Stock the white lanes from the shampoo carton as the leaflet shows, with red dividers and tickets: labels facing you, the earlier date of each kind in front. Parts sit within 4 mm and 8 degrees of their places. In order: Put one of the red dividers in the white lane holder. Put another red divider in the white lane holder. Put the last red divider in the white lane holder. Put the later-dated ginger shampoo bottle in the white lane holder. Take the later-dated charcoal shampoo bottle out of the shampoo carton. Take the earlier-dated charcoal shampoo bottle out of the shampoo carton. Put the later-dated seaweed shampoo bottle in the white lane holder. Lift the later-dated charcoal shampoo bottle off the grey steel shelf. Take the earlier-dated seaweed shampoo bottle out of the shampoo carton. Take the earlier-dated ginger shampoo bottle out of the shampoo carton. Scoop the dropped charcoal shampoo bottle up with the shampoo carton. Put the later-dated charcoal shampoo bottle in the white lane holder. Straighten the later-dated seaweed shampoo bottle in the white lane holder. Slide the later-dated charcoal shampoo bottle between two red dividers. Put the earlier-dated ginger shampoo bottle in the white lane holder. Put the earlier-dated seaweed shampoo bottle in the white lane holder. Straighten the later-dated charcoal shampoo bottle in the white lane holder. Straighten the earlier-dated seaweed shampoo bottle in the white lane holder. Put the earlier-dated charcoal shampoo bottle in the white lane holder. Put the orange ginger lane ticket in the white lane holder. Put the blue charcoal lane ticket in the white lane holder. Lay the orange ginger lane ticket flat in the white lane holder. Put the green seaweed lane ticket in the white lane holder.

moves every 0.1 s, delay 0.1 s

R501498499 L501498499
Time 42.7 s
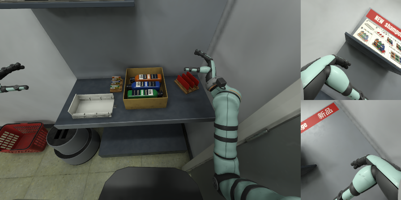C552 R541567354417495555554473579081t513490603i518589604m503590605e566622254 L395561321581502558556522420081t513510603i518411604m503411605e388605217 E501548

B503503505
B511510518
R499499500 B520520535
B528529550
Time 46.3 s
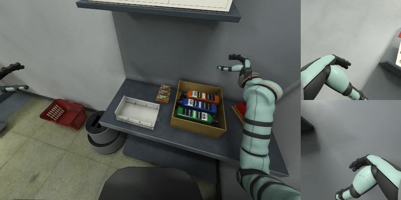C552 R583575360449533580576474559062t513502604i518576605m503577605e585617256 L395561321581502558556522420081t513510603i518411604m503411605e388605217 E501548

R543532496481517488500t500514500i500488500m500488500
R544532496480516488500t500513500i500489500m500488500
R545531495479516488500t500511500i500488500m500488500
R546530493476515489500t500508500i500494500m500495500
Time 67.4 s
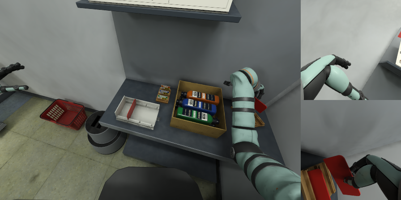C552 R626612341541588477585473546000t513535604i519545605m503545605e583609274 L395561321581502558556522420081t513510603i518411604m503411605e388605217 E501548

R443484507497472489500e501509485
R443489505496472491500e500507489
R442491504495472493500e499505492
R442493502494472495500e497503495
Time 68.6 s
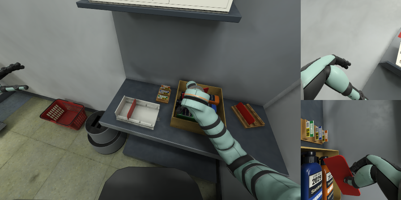C552 R550605344555577533477476594000t513535604i519545605m503545605e579614266 L395561321581502558556522420081t513510603i518411604m503411605e388605217 E501548

R448507492496476502500t500515494e497496507
R447508491496475502500
R446510491496474502500
R446512490495474502500
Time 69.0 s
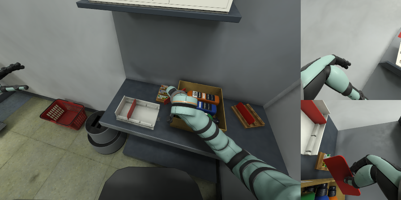C552 R526608341539580546444480581000t513535604i519545605m503545605e577613269 L395561321581502558556522420081t513510603i518411604m503411605e388605217 E501548

R447514490494474502500
R447518490492473502500e497489518
R450520491490473502500
R458522494488475500500
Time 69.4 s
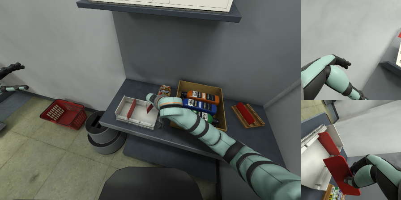C552 R501616337518585549417486555000t513535604i519545605m503545605e575610275 L395561322581502558556522420081t513510603i518411604m503411605e389605217 E501548

R467524497487477498500
R481521501489483498500
R492515503492489499500
R498507502496494499500
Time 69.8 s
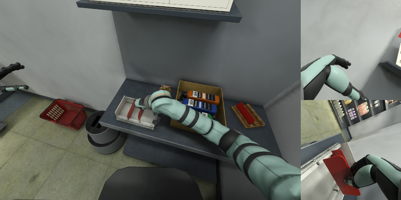C552 R489626336508592538405496530000t513535604i519545605m503545605e572604283 L395561321581502558556522420081t513510603i518411604m503411605e389605217 E501548

hold
hold
hold
R502503501500500502500
R503506502
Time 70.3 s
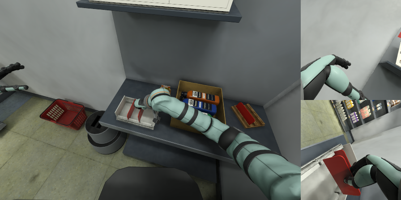C552 R488627336507593537404497526000t513535604i519545605m503545605e572603285 L395561321581502558556522420081t513510603i518411604m503411605e388605217 E501548

R504507501501499502500
R503506500
R501503499
hold
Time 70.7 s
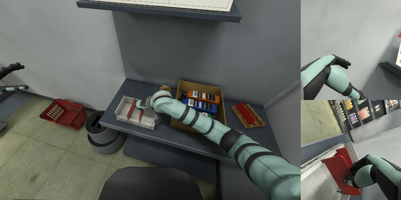C552 R489631337504593537403494525000t513535604i519545605m503545605e573604283 L395561321581502558556522420081t513510603i518411604m503411605e388605217 E501548

hold
hold
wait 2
R502498499
hold
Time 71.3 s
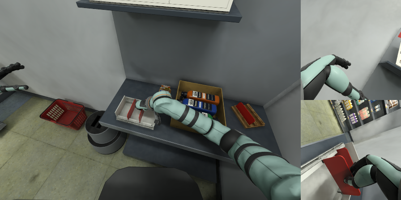C552 R489631337504593537403494525000t513535604i519545605m503545605e573604283 L395561321581502558556522420081t513510603i518411604m503411605e388605217 E501548

hold
R501498499
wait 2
R501499499
R500500499501501501500
R500501500t502515494i498490495
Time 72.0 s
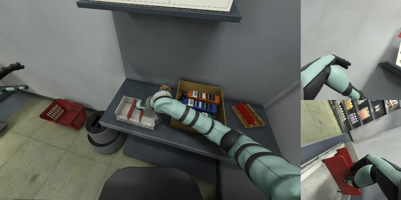C552 R489631337504593537403494525000t513535604i519545605m503545605e573604283 L395561321581502558556522420081t513510603i518411604m503411605e388605217 E501548

R501501500
R501501500
R502501501
R502501500
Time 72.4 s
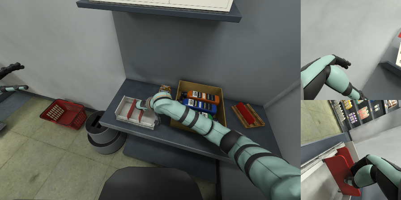C552 R489632338504592538404493526000t513534604i517545605m503545605e573605283 L395561321581502558556522420081t513510603i518411604m503411605e388605217 E501548

R501503499
R501506499
R501507499
R501506498
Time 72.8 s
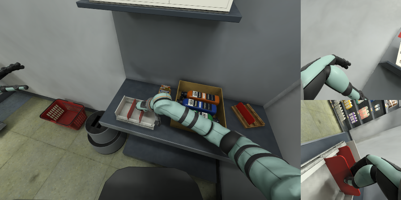C552 R489634338504592538404493526000t513534604i517545604m503545605e573605282 L395561321581502558556522420081t513510603i518411604m503411605e388605217 E501548

R501505498
R500502499
hold
R501499499
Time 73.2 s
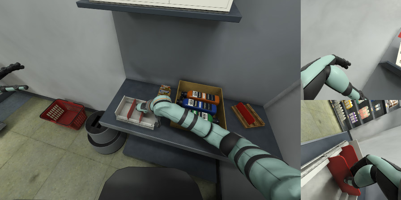C552 R489637338504592538404493526000t513534604i517545604m503545605e573606281 L395561321581502558556522420081t513510603i518411604m503411605e388605217 E501548

hold
Rt501512496i500493498m501495498
Rt500504499i500498499m500498499
Rt500499500i500501500m500501500
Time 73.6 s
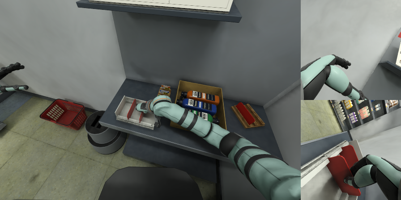C552 R489637338504592538404493526000t512534604i517545605m504545605e573606281 L395561321581502558556522420081t513510603i518411604m503411605e388605217 E501548

Rt500499500
Rt500498500i500502500m500502500
Rt500498500i500502500m500503500
Rt500494500i500506500m500506500
hold
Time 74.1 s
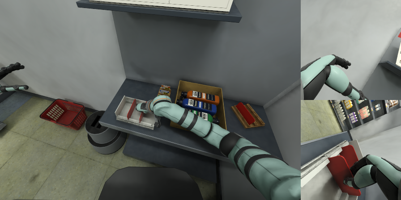C552 R489637338504592538404493526003t512532605i517547605m503548605e573606281 L395561321581502558556522420081t513510603i518411604m503411605e388605217 E501548

hold
hold
Rt501499500m500501500
R501498499
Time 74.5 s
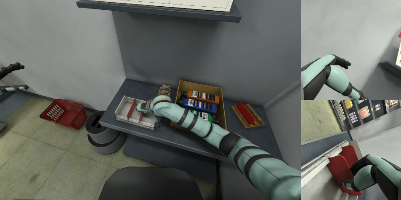C552 R489637338504592538404493526013t512527605i517552605m503553605e573606281 L395561321581502558556522420081t513510603i518411604m503411605e388605217 E501548

hold
Rt500499500
hold
hold
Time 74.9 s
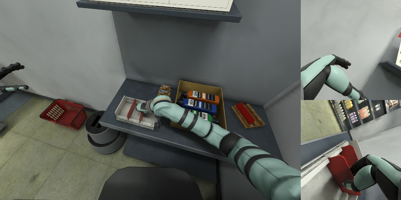C552 R489637338504592538404493526014t513526605i517553605m503553605e573606281 L395561321581502558556522420081t513510603i518411604m503411605e388605217 E501548

hold
hold
R500488498
R501479497500501500500
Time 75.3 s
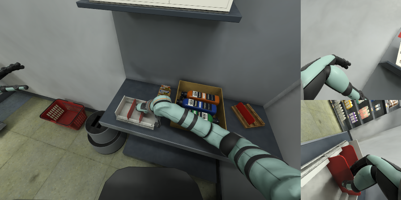C552 R489637338504592538404493526015t513526605i517553605m503553605e573606281 L395561321581502558556522420081t513510603i518411604m503411605e388605217 E501548

R507477497504506500500
R515477499508512500500t500498500i500502501m500502500
R528479503511519500500
R541481506513524500500
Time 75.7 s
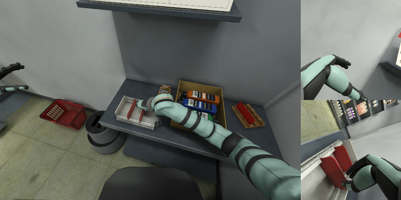C552 R492628337508590543407492535015t513525605i517553605m503554605e574607280 L395561321581502558556522420081t513510603i518411604m503411605e389605217 E501548

R549483508512526500500
R553485511511527499500
R554486512509527498500
R554488511507527498500
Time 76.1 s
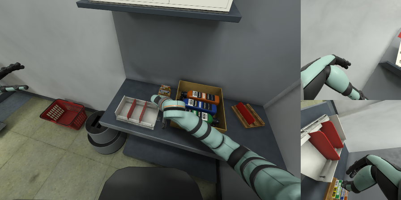C552 R513620342526582551426483565019t513524605i517555606m503555605e579612271 L395561321581502558556522420081t513510603i518411604m503411605e388605217 E501548

R555489510506527497500
R556489509505527496500
R556490508504526497500e499503494
R557492507504527498500e499502496
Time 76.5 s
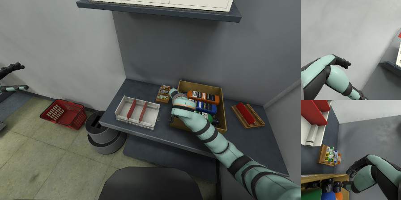C552 R537615346548576543456478587019t513524605i517555606m503555605e579616265 L395561321581502558556522420081t513510603i518411604m503411605e388605217 E501548

R558494505503527498500e497502497
R558495502502527499500e495502498
R558497500502529501500e495502500
R558499499503529502500
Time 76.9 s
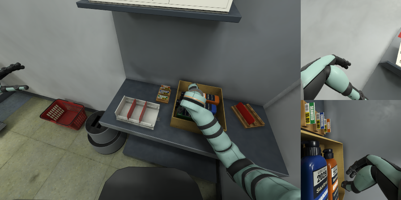C552 R563613348563574524493475596019t513524605i517555606m503555605e578617263 L395561322581502558556522420081t513510603i518411604m503411605e388605217 E501548

R559500497503530503500
R559502494503530505500
R556505493503530507500e494497508
R555506492503530508500e496495512
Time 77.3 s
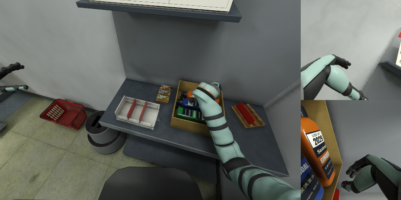C552 R588613346563577498537472588019t513524605i517555606m503555605e575617264 L395561321581502558556522420081t513510603i518411604m503411605e388605217 E501548

R553507491503530509500e495493514
R550509490503529510500e496491517
R548511489502529511500e498488520
R545512489501528512500e501485523
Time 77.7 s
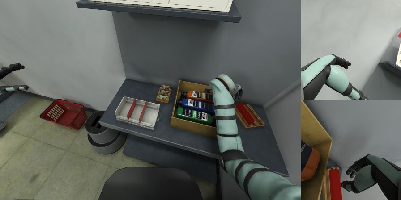C552 R611617342546586477576476561019t513524605i517555606m503555605e573614270 L395561321581502558556522420081t513510603i518411604m503411605e388605217 E501548

R540513490501526513500
R534515491501524513500
R523514493500518511500
R512511495500512509500
